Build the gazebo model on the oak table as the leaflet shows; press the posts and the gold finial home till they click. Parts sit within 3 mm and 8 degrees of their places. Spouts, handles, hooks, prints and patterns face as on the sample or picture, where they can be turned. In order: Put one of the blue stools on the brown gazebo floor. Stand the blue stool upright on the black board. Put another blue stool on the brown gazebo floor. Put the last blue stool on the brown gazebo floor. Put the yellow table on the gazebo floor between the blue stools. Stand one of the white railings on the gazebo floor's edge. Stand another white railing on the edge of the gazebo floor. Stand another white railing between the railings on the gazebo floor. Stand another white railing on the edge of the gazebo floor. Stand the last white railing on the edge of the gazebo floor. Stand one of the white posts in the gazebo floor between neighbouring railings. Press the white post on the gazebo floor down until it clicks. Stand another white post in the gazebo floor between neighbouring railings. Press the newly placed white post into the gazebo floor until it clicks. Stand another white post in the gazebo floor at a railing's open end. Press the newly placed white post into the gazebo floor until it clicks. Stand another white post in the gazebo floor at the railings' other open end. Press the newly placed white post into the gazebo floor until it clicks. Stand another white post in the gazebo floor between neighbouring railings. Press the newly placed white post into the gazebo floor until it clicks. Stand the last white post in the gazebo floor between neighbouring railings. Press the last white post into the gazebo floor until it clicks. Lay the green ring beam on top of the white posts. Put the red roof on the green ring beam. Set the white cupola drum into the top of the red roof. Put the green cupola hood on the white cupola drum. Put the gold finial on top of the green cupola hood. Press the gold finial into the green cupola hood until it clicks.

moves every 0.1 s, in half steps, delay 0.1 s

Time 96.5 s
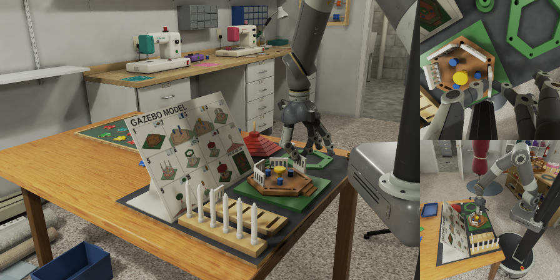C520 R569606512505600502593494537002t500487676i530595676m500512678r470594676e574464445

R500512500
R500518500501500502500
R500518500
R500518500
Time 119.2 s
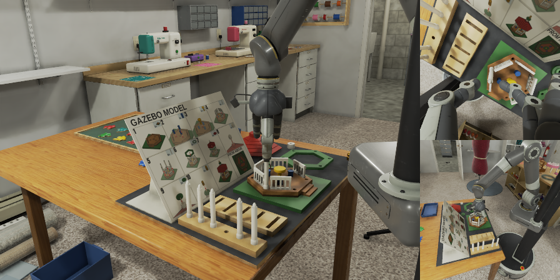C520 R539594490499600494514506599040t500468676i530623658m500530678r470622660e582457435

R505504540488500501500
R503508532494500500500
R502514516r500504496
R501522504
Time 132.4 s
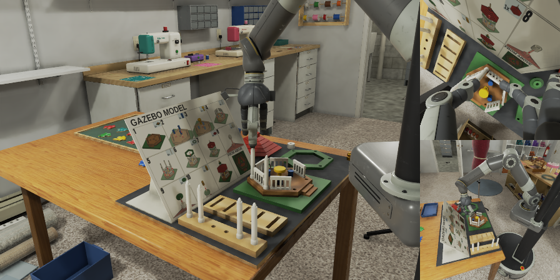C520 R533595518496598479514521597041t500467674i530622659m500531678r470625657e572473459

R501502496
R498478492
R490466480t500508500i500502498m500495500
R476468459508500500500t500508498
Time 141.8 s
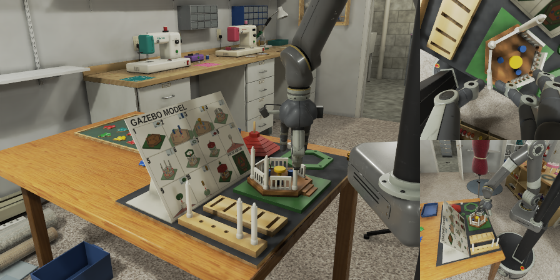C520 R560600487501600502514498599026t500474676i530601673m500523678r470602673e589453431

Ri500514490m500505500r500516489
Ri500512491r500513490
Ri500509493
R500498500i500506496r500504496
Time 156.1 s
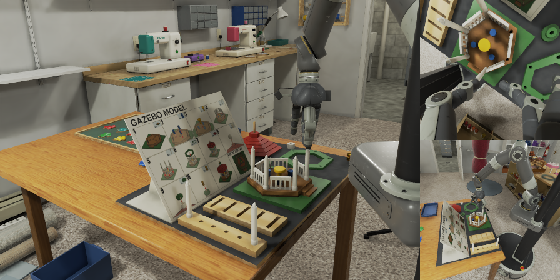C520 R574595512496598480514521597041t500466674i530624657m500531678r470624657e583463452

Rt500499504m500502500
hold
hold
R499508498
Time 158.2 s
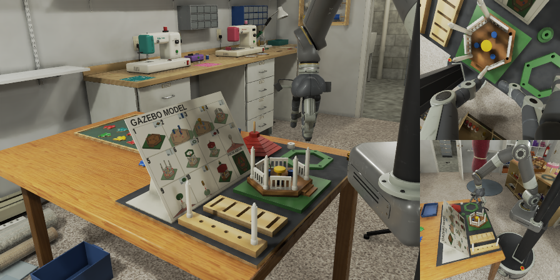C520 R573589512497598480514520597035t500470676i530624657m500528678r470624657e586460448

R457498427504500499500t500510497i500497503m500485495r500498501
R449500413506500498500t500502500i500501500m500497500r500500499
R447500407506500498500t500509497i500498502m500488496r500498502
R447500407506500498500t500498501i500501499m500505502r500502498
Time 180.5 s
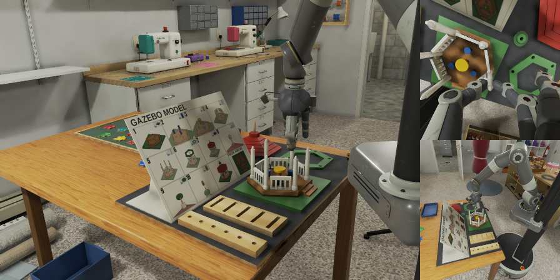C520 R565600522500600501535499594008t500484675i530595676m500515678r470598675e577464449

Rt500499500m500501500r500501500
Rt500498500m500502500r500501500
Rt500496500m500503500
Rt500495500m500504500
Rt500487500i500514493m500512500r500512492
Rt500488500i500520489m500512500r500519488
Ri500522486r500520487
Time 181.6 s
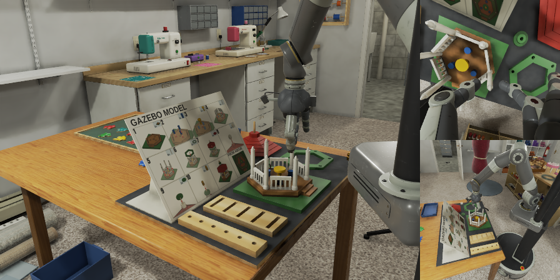C520 R565600522500600501535499594039t500468676i530621660m500530678r470621660e577464449

R500488500496500501500
R501476502492500502500i500501499r500502498
R501462504487500506500
R502454508483500507500
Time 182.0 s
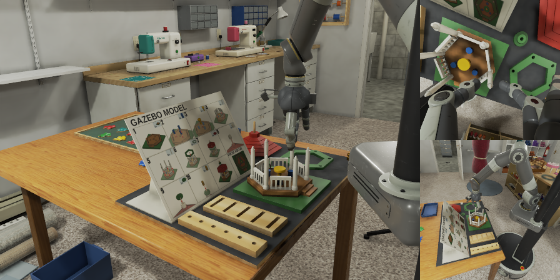C520 R565597522499600498535502594039t500468676i530624657m500530678r470623659e578463449

R511470524483500505500
R515492537485500504500
R515506537491500505500
R512510528495500504500
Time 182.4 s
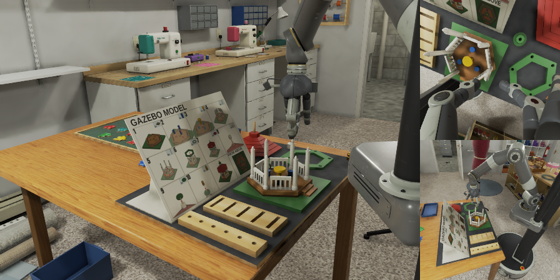C520 R566591526495599486534515593039t500468676i530624657m500530678r470623659e581466456

R506514515
R502522506
R500526500
R501530498
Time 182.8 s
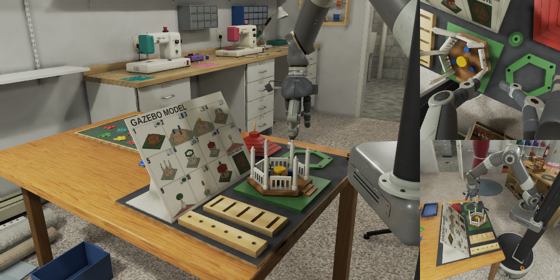C520 R568594530494598483534518592039t500468675i530624657m500530678r470623659e581469461

R500540500
R500546500t500499502
R501546498
R501544498505500495500
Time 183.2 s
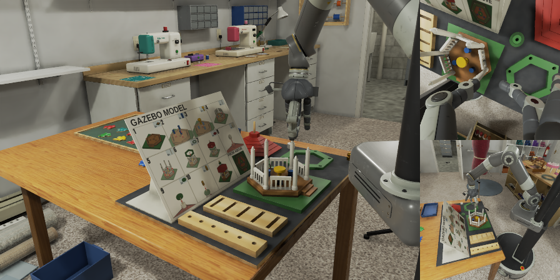C520 R568595530492598482534520592040t500467674i530624657m500530678r470623659e581470464

Rt500501504
hold
R501542496
R501536496t500502504
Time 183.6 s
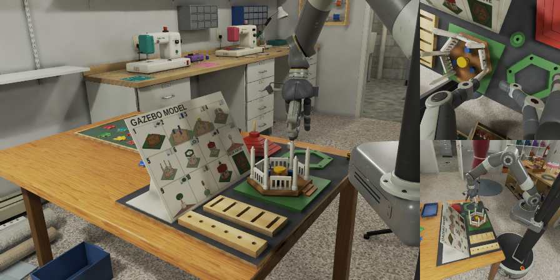C520 R568595531491598480534522591041t500466674i530624657m500530678r470623659e581471465

R499524496
R499506496t500501504
R501486496t500501503
R499478496
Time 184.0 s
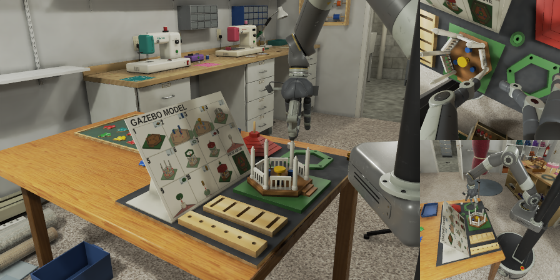C520 R568594530492598480534521592039t500468677i530624657m500530678r470623659e581470463

R499478498
R500486500t500500498
hold
hold
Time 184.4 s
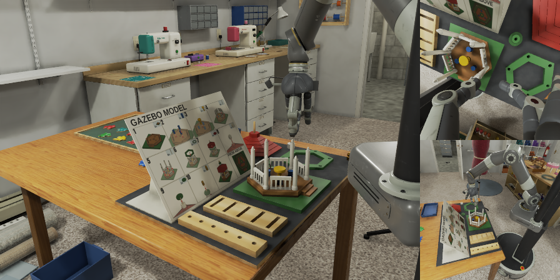C520 R568590530494598483534518592039t500468678i530624657m500530678r470623659e582468460

hold
Rt500499499m500501500
Rt500491503m500509503
Rt500471506m500528506
Rt500453503m500546503
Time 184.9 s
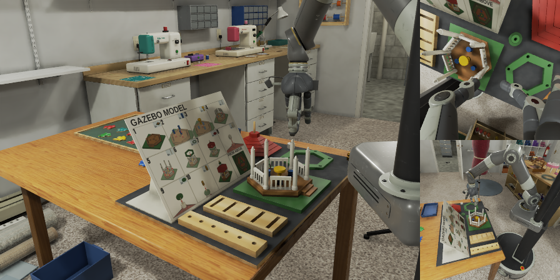C520 R568590530494598484534517592048t500464678i530624657m500535680r470623659e582467460

Rt500450497m500549497
Rt500464494m500534494
Rt500479494
Rt500491497
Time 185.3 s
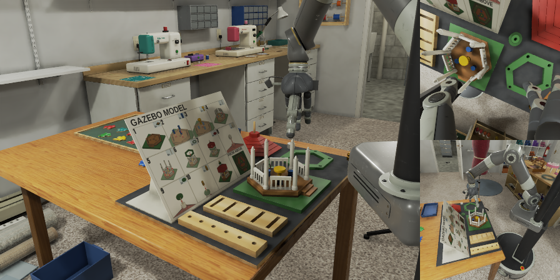C520 R568590530494598484534517592151t500413678i530624657m500587679r470623659e582467460

hold
Rt500502499m500496500r500502498
R500490500t500511499m500488500
R502480501500502500500m500488500
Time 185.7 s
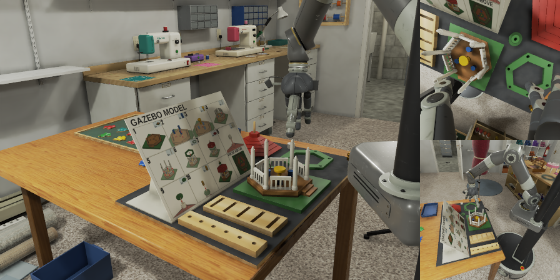C520 R568590530494598484534518592152t500411677i530624657m500587678r470623659e582467460

R505474503500508500500t500510499m500489499
R509476504502514499500t500508500m500489500
R512482505502518499500t500508500m500489500
R514492506502524499500t500507500m500488500
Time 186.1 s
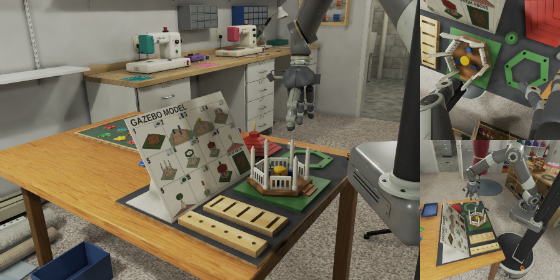C520 R569585531493599485540517590128t500422676i530624657m500573678r470622659e583465457

R517504508502528499500t500507500m500488500e493500498
R519510507501528498500t500507500m500488500
R518512505501528498500t500508500m500488500
R519514507502530499500t500508500m500488500
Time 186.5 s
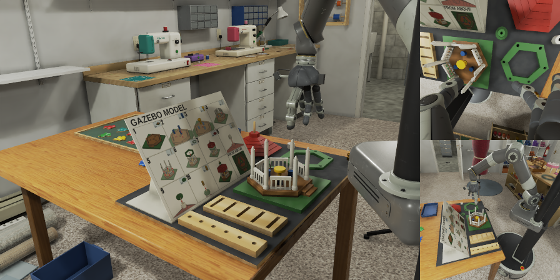C520 R573586532491599488559515579103t500431676i530624657m500557678r470622659e582465457

R519514509504530499500t500509500m500488495
R517512508503528497500t500509499m500488489
R517512508501528498500t500510500m500487483
R517514508501528498500t500510500m500489487
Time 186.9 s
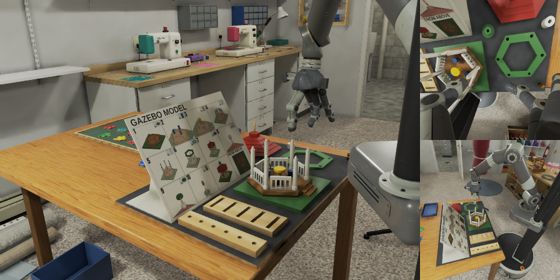C520 R577588534490599492576513564076t500440676i530624657m500540670r470622659e582466457

R519514509501530498500t500510500m500497493
R517512508501530498500t500511493m500497498
R517512508501528498500t500512488
R517514508501528498500t500512484
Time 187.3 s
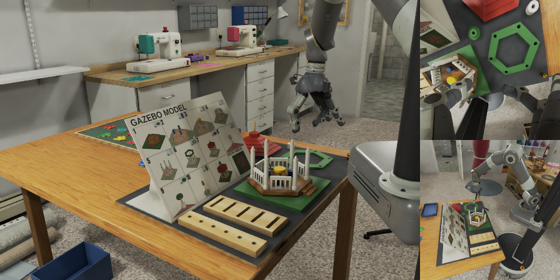C520 R581591536490599495589511545056t500453673i530624657m500533660r470622659e580467458

R519514507501528498500t500512488
R519514507501530498500t500509498i500498502m500490496r500501499
R517512508501530498500t500496504i500501500m500499500r500503497
R517512508501528496500t500497499r500503497
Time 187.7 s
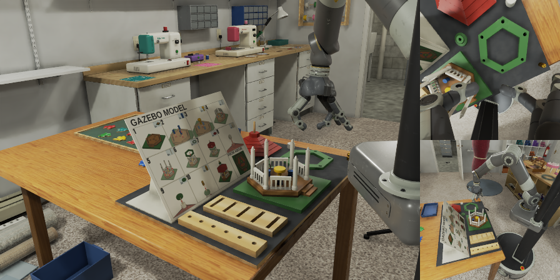C520 R585595538491600497597509523037t500467661i530624658m500527659r470621660e578469460

R517514508501528496500t500499496
R517514508501528498500t500503496
R519512509501530498500t500500499m500498499r500503497
R517512508501530498500t500509497i500498502m500484493r500501499
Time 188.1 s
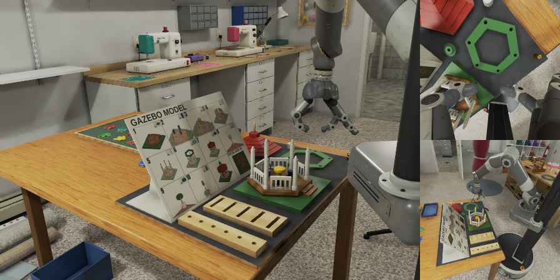C520 R588597540493600499600507504042t500465659i530624658m500530660r470621660e575472461

R517514508499528496500t500501500i500501499m500501500r500504497e479520508
R517514508499528496500t500501500i500501499r500505496e479522508
R517514510499530498500r500504496e484520509
R517512510499530498500
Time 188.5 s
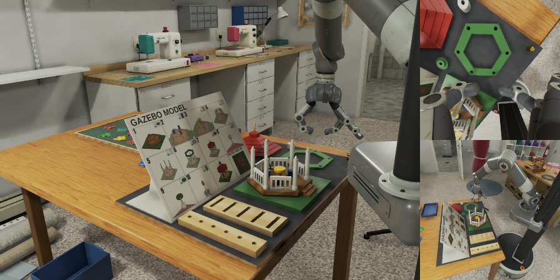C520 R592601542496600501598504478037t500468658i530623658m500528659r470624657e571476463

R517512510499528496500i500502498r500502498
R517514508501528496500
R517518508501528498500
R517524508499528498500
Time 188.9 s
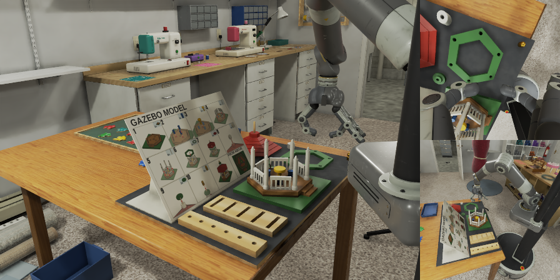C520 R596604544498600501590502457040t500467658i530623659m500530660r470623659e568480465

R517534508498526499500
R514544506499522498500
R510548506499518498500
R507548504499512498500
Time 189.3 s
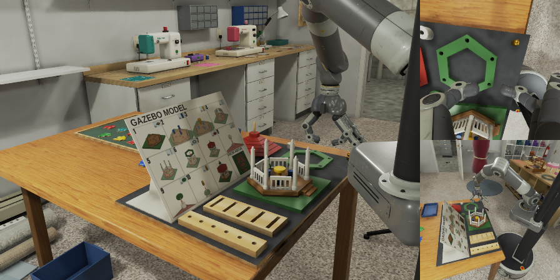C520 R599612546500600500580500441040t500467658i530623659m500530660r470623658e566487470

R504540501500506500500
R502528499
R500514500
hold
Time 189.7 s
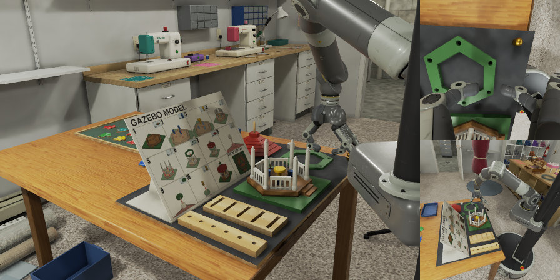C520 R600620546500600499578500437040t500467658i530623659m500531660r470623658e565493474

hold
hold
R502508499
R502520499
R500530500
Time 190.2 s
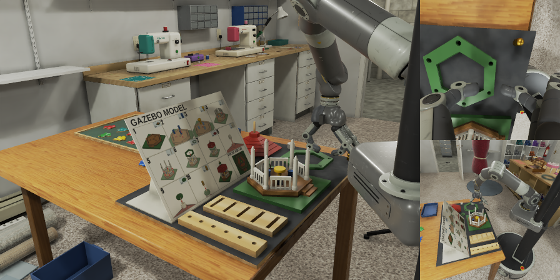C520 R600621546500600500578500437040t500467658i530623659m500531660r470623658e565493475

R499534498
R499530498
R502520499
R502510499
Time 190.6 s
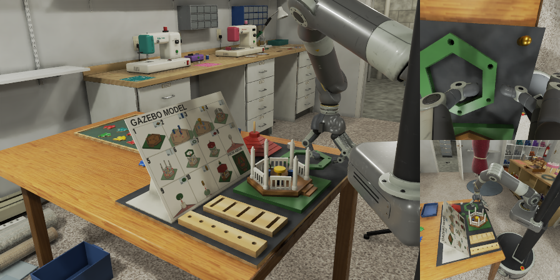C520 R600627546500600499578500437040t500467658i530623659m500531660r470623658e564497477

hold
R500500500
Rt500505500i500502498m500496500r500501499
Rt500506500m500495500
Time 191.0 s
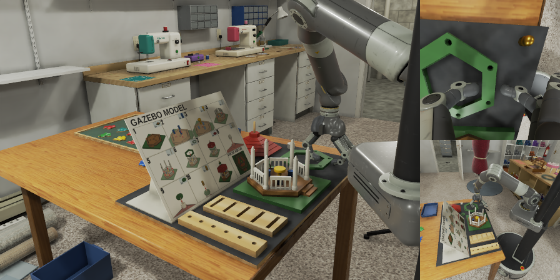C520 R600629546500600500578500437040t500467658i530623659m500530660r470623658e564498478

Rm500495500
Rt500504500m500495500r500502498
Rm500495500
Rt500502500m500495500
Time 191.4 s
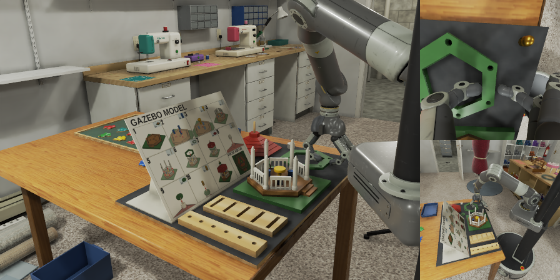C520 R600629546500600500578500437028t500473658i530622660m500524660r470622659e564498478

Rt500503500m500495500
Rt500504499m500495500
Rt500500499m500495500
Rm500499500
Rt500503498i500501499m500494497r500501499
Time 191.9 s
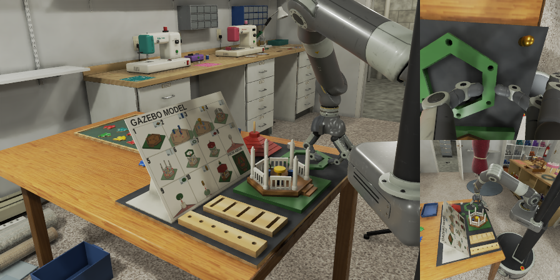C520 R600629546500600500578500437021t500474658i530622660m500519660r470622660e564498478

Rt500507496i500498502m500490494r500498502
Rt500510496i500494505m500485492r500494505
Ri500492506r500492506
Rt500511496i500492506m500484492r500491506
Rt500511495i500494504r500493505
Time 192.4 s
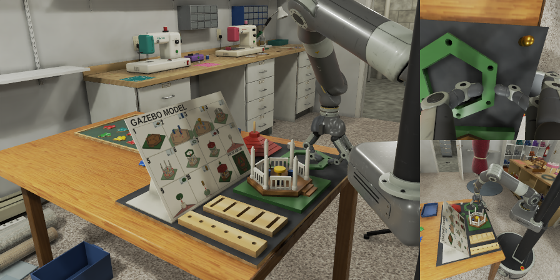C520 R600629546500600500578500437020t500475658i530613667m500519660r470614666e564498478

Ri500498501r500492505
Rm500483491r500492505
R500494500
R500488500i500504498r500494503
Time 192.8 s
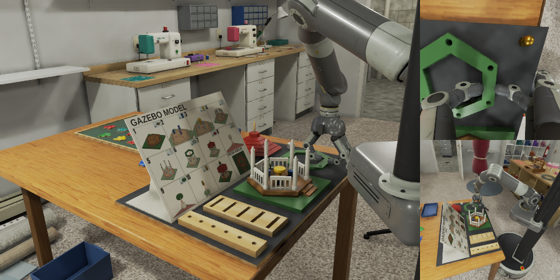C520 R600629546500600500578500437020t500475658i530604673m500519661r470605672e564498478

R500480500
R500468500m500484491r500496502
R500442500r500495502
R499420498i500499500
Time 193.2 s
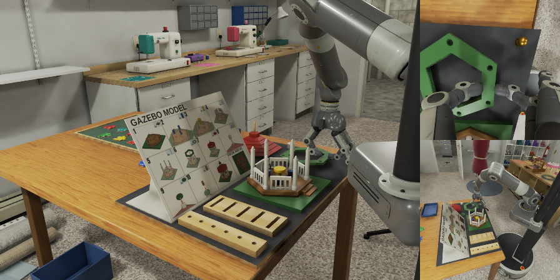C520 R600624546500600500578500437020t500475659i530607671m500518660r470600674e565495476

R497404497
R493398491500500500500i500497501m500485492r500498501e500450454
R483404476i500495503e496448441
R469416455500500500500i500494503
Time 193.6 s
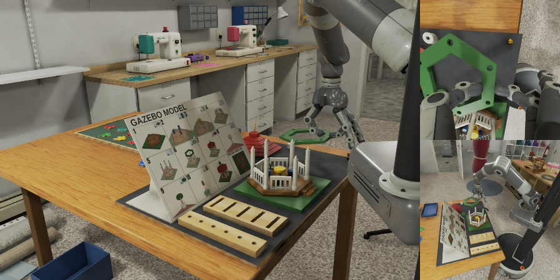C520 R599601544500600500578500437020t500474659i530605672m500518660r470596676e565484467

R457440435t500512493i500494503
R447464419501500502500
R442482412i500496502m500485493
R442490410
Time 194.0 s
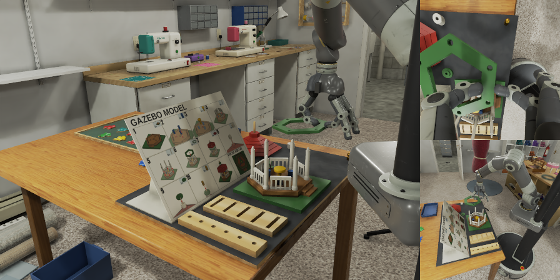C520 R589590529499600502578502437020t500474659i530599675m500518660r470595676e564472449

R440492411499498502500
R440492411
R442494412501498502500
R444494416
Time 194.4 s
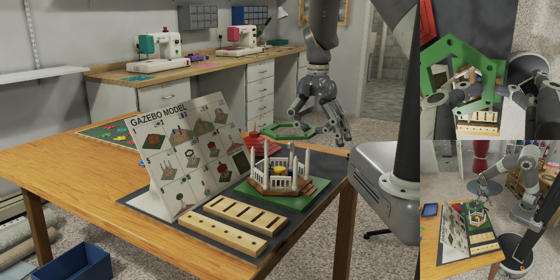C520 R576588509498600502578503438020t500474659i530596676m500518660r470595676e564465429

R454500430
R467506447
R479516470
R493522490
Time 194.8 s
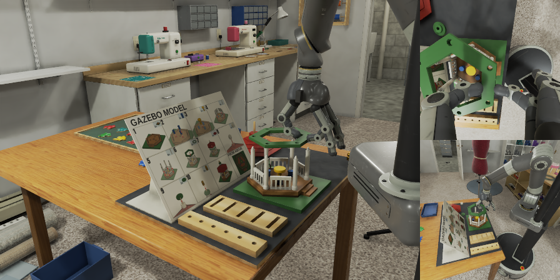C520 R567589495498600502578503438020t500474659i530596676m500518660r470595676e566461414

R500516500501500502500
hold
hold
hold
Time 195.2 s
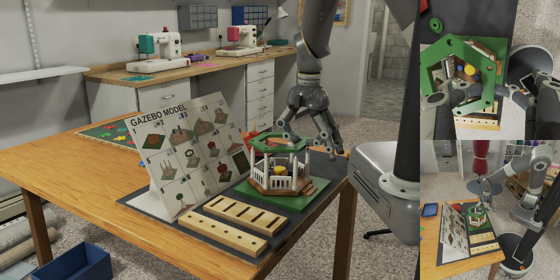C520 R566592495497600502578504438020t500474659i530596676m500518660r470595676e565462415

R500510500501500504500
R501518498504500505500
R503520497
R501518498503500503500i500499500m500486494
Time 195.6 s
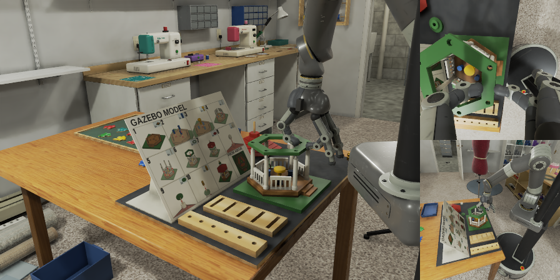C520 R567594494495600504578506438020t500474659i530596676m500518660r470595676e565462416

R502516499
R502514499
R500508500
hold
